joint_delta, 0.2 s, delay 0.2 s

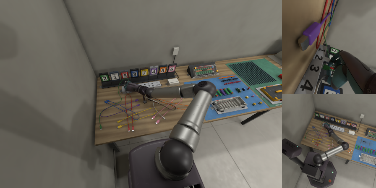R joints 45 86 56 96 -79 -25 -82, 673 113 61, 94 13 -31, -10 99 13, 4, tips 16 34 106, 19 59 110, 6 45 62, -10 44 55, -22 42 51. Torso joints 686. Base. Camera 15 138 764, 60 -12 -79, -19 -98 0

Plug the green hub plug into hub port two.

R509518519510563518420496t504523485i505477483m500500500r500500500l500500500 T498 B500500500
